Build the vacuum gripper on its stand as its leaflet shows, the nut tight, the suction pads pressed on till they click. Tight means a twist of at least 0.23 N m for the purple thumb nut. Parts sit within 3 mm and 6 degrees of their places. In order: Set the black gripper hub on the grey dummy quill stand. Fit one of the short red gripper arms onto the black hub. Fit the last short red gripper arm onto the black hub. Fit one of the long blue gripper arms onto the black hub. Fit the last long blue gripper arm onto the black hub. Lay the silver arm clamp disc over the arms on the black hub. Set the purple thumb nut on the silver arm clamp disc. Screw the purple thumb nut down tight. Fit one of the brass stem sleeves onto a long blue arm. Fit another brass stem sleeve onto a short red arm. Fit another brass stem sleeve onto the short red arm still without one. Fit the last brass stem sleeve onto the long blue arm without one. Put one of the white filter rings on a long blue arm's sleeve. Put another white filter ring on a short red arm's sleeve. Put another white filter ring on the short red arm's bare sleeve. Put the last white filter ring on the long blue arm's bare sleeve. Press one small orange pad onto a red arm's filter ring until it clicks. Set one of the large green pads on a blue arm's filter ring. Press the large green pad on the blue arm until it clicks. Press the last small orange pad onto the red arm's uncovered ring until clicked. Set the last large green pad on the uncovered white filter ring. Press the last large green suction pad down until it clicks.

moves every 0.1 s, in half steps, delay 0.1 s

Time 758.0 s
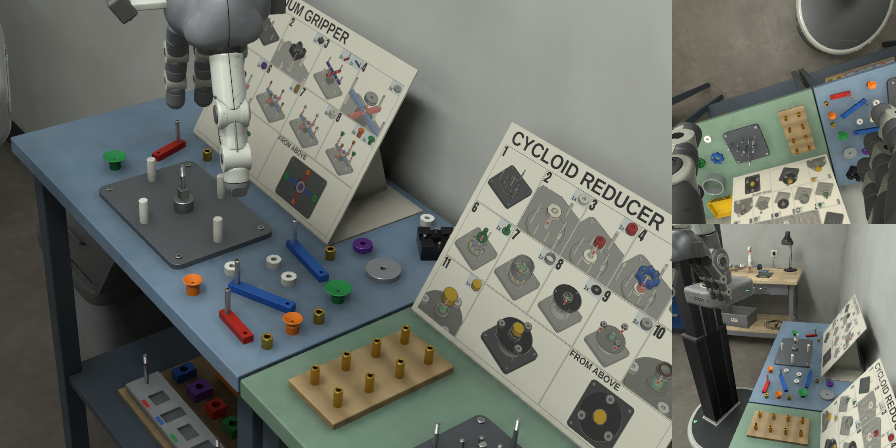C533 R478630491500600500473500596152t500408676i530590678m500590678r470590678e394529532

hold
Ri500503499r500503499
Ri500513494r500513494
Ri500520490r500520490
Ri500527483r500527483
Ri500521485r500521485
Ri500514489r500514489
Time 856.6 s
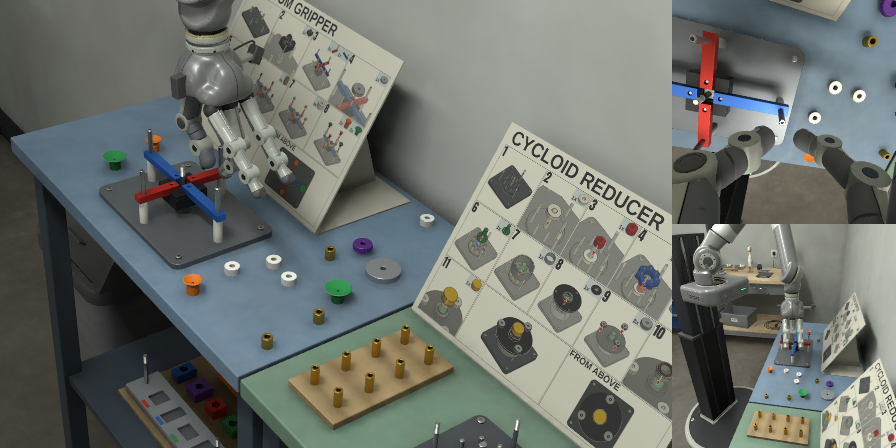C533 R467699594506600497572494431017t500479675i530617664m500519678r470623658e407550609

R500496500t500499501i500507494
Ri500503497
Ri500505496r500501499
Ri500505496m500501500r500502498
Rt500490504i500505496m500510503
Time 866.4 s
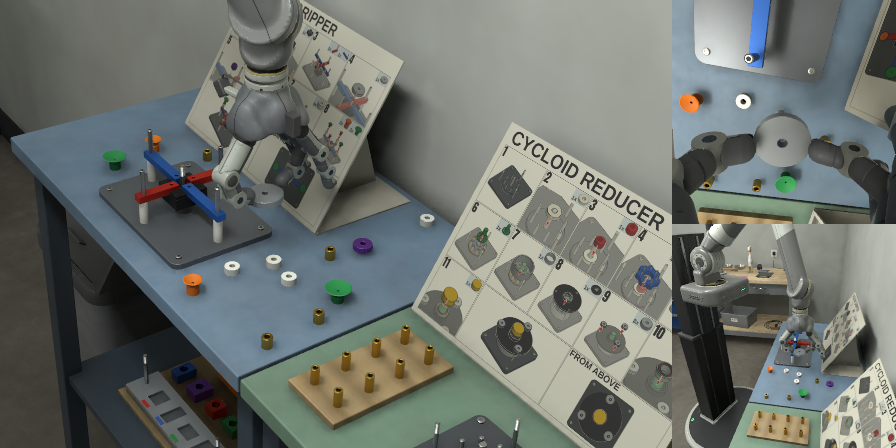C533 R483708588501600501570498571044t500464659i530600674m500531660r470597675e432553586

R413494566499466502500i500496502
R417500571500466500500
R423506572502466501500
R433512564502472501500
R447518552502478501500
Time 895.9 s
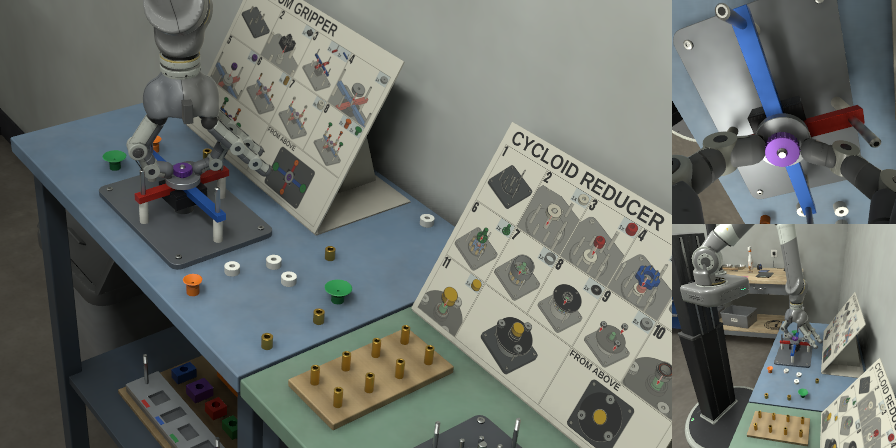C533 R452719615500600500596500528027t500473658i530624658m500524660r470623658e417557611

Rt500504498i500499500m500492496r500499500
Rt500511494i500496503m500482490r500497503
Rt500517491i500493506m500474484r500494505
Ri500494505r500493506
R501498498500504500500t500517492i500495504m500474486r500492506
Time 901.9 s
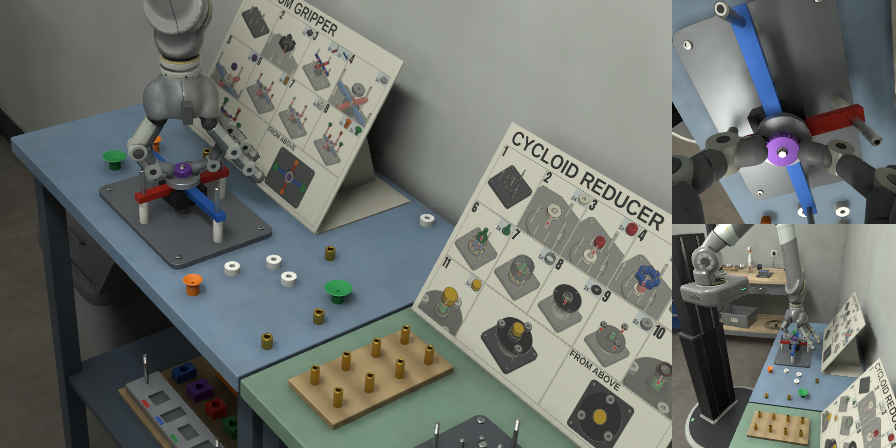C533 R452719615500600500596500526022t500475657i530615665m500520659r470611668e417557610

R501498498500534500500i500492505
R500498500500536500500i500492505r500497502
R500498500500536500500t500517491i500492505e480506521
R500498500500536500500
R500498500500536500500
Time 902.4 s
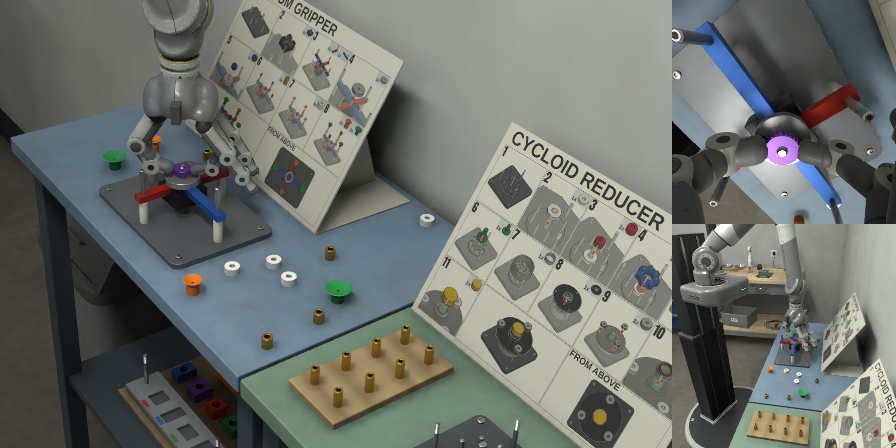C533 R452719615500600500600500496022t500475658i530603673m500520659r470607671e414558613

R500498500500536500500
R500498500500536500500
R500498500500530500500
R502498501500518500500
hold
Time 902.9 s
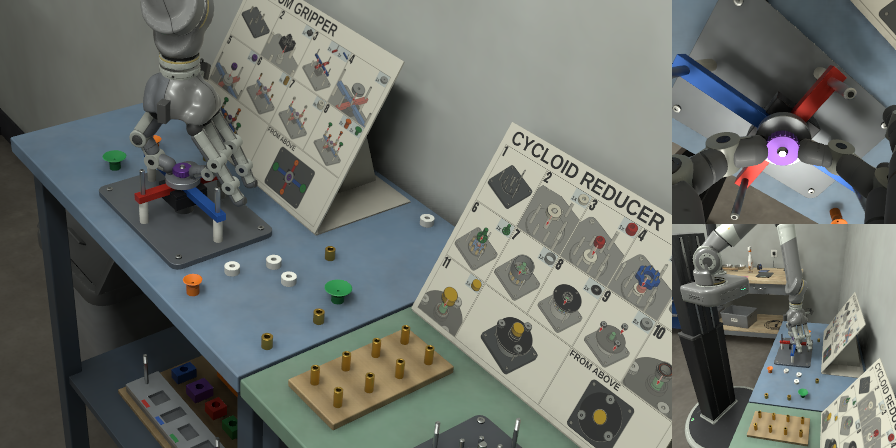C533 R452719615500600500594500466022t500475657i530600675m500521659r470607671e411559617

hold
R500500500500500500500
hold
hold
hold
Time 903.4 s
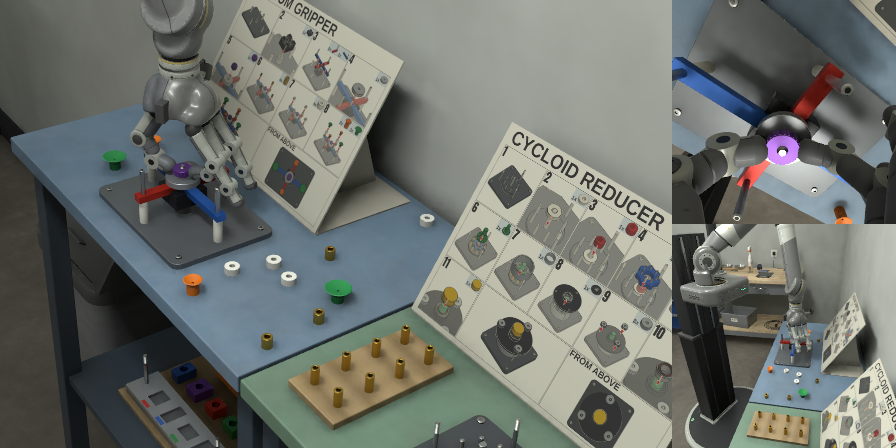C533 R452719614500600500593500464022t500475657i530600675m500521659r470607671e411559617

R500500500500500500500
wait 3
Rt500514493m500478489
Rt500505498m500491497
Rt500499500m500500501
Rt500498500m500501500
Rt500497499m500502499
Rt500497500m500503499
Rt500497500
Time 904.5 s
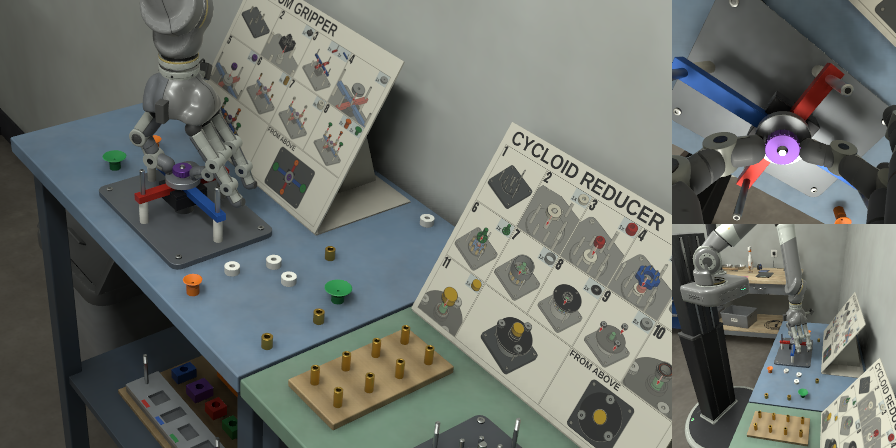C533 R452719615500600500594500465027t500472658i530600675m500523660r470607671e411559617

Rt500498500
Rt500500501i500510494m500502500r500507495
Rt500501500i500517489r500510493
Ri500518488r500510493
Ri500512491m500501501r500509493
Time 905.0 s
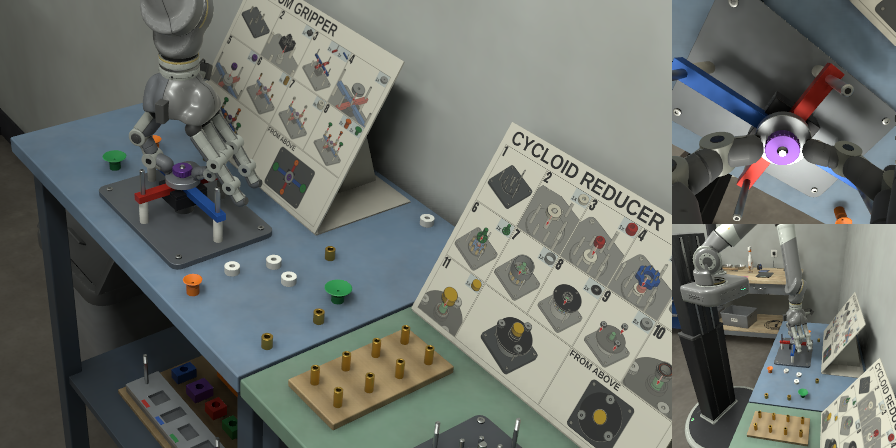C533 R452719615500600500593500464033t500470658i530611668m500526659r470614666e411559617

Ri500509492r500506495
R500498500i500505496r500505496
R503480499500502500500i500508493r500505496
R509462496i500505496r500504496
R530462485500498500500i500504496
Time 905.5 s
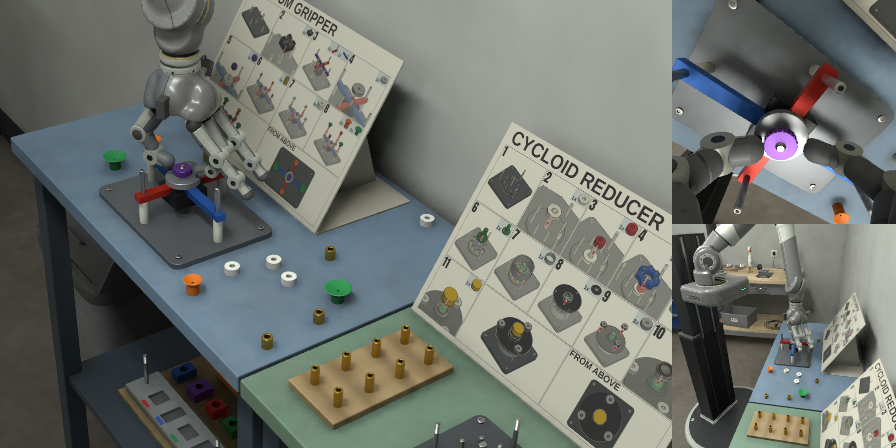C533 R452716615501600500593500464033t500471657i530622659m500527660r470622659e410558616

R556476473498492499500r500503497
R580494465498490499500r500505496
R593506459498490499500
R597512456499490497500r500503497
R595516455499490497500
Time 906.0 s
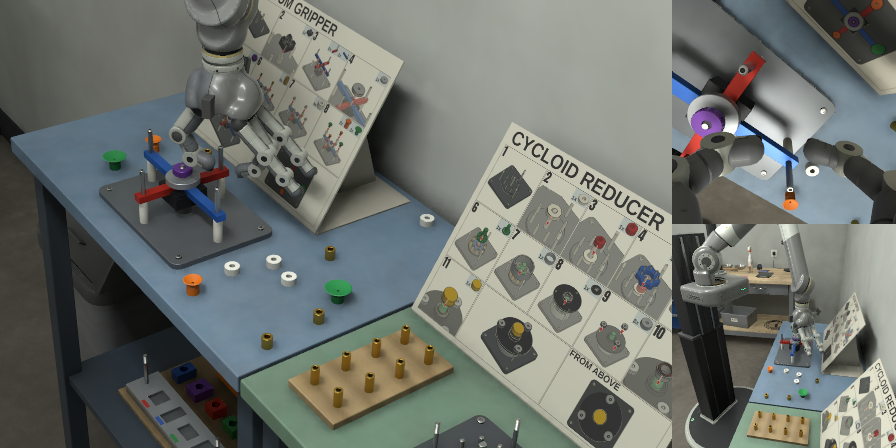C533 R471713606501600499596498471033t500471657i530625657m500527660r470625657e416559612

R595518455499490497500
R597520456499490497500e561542481
R594524457499488497500e561546481
R591528459500490496500
R580530465500492496500
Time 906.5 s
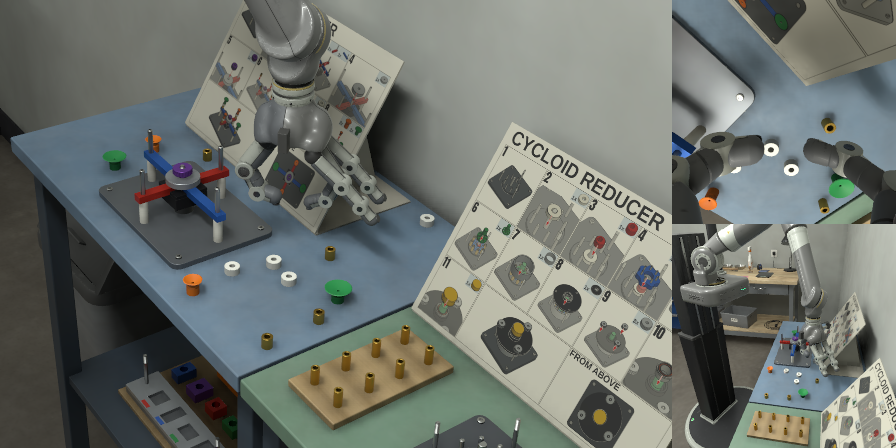C533 R495718595502600499598497480033t500471657i530625657m500527660r470625657e434570607

R563532470500492496500
R539530482
R520526491
R508514498
hold
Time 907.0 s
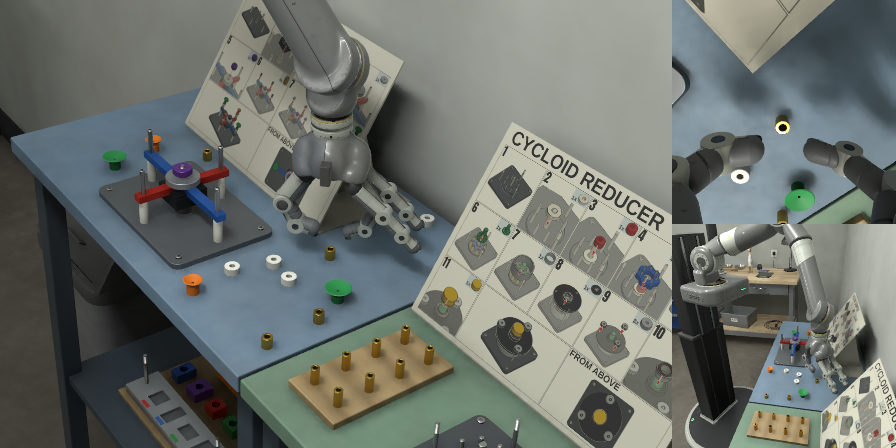C533 R510726588504600499599495486033t500471657i530625657m500527660r470625657e446580602

hold
R497500501
R499502502t500503501m500496500
R500514500500498500500t500502500i500499501m500497499r500499501
R500528500t500507497i500495505m500489495r500495505
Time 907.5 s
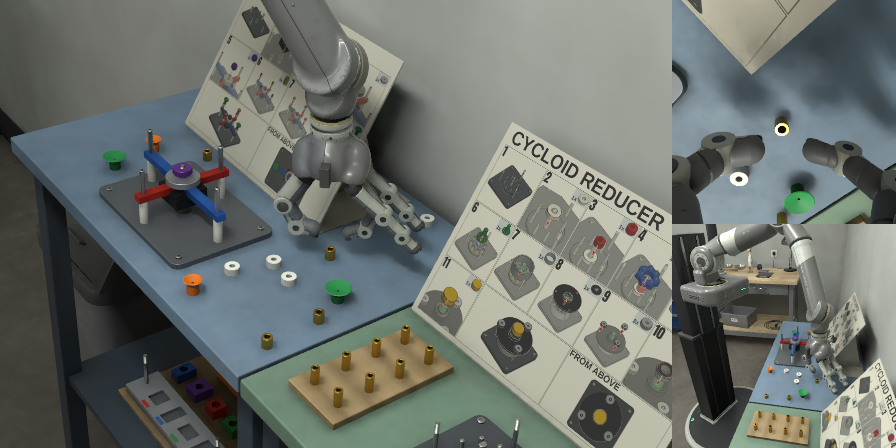C533 R510727588505600499599495486030t500472658i530625657m500526660r470625657e446581602

R500536500t500501500i500500501m500499500r500500501
R502536501t500505498i500497503m500491497r500497502
R499530502t500499501i500502498m500502502r500502498
R499520502t500502499i500501499m500496499r500501499
R500510500t500500501i500503497m500504502r500505496
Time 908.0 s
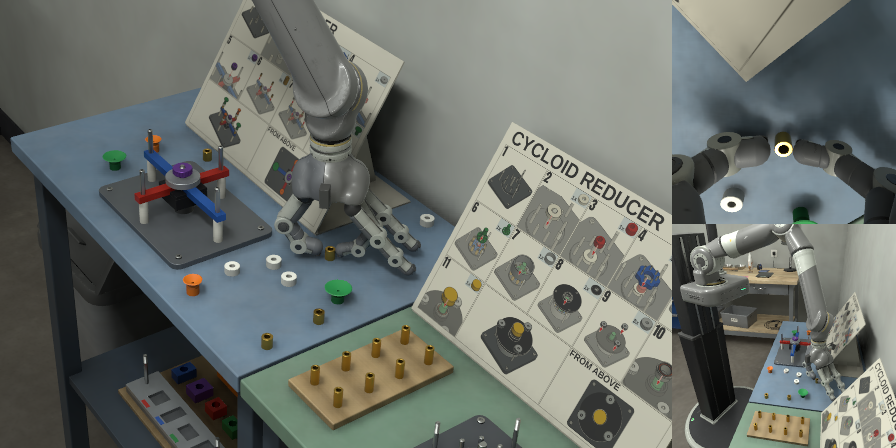C533 R510736588505600499599495487020t500476657i530622659m500519658r470620661e449587601

Rt500500501r500505496
hold
Ri500504496
Rt500504501i500503497m500497501
Rt500505500m500496500
R500500500500502500500t500505500m500495500
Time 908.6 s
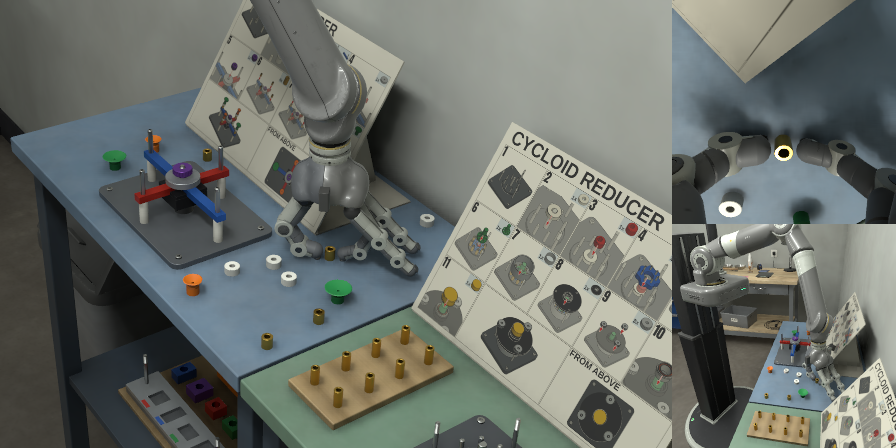C533 R510737588505600499599495487019t500477658i530622660m500520660r470623658e449588601

Rt500504500m500495500
Rt500503500m500495500
Rt500499499i500503497m500498498r500501499
Rt500501498i500500499m500495497r500498502
Rt500504497i500496503m500492495r500494505
R500496500i500493505r500491507
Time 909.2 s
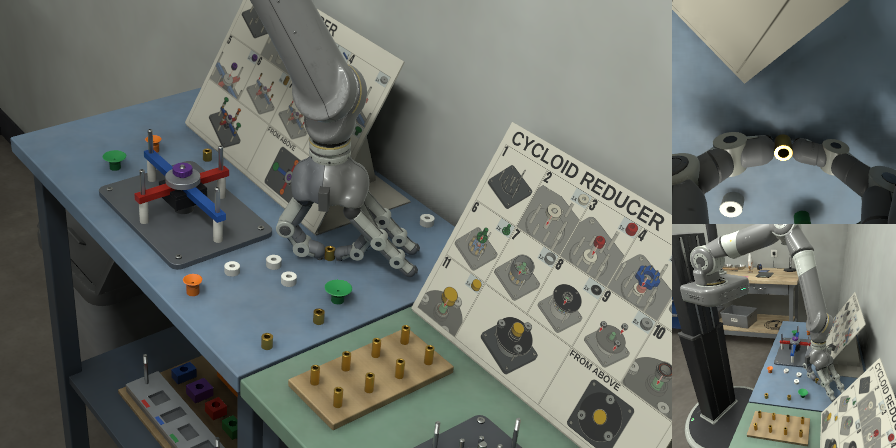C533 R510737588505600499599495486013t500480658i530621661m500516660r470623659e449588601

R498478499t500506498i500494504m500492497r500491507
R496456500500498500500i500497502m500492497r500494504
R482432503500496500500i500501500r500497502
R465418504500492500500i500502499m500491496e454430507
R445420506499490502500e445424506
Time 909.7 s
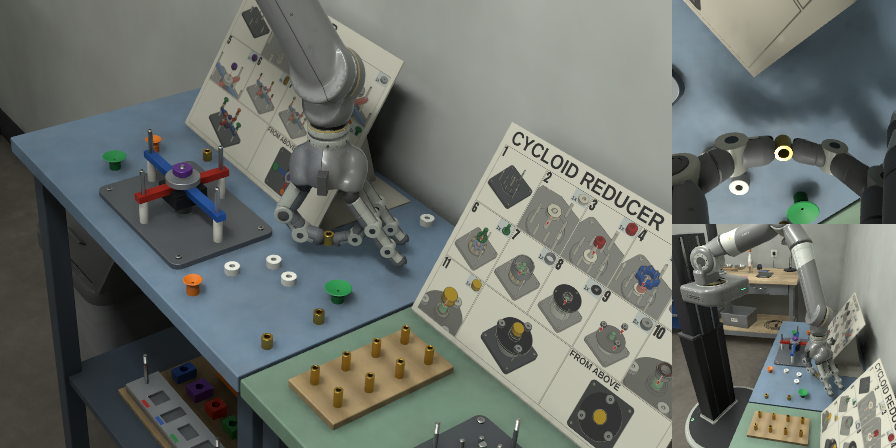C533 R508728589505600499599495487011t500481657i530606671m500515660r470607671e446580601

R429432508499490502500e443424501
R419446509499486502500e443428498
R410458509499484502500
R406468513499484502500
R406478513499486502500
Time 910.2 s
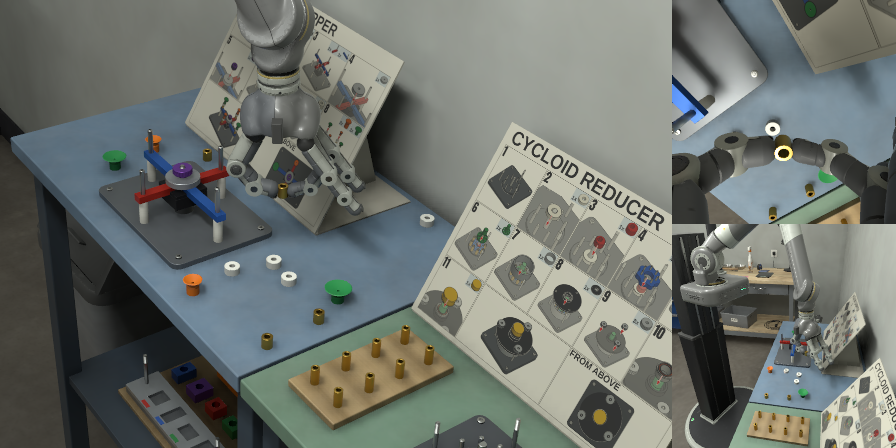C533 R489710591506600500600494499010t500481657i530609670m500515660r470606672e430559600

R417490510499486502500
R429500508499488502500
R452508506501492503500
R475514503
hold
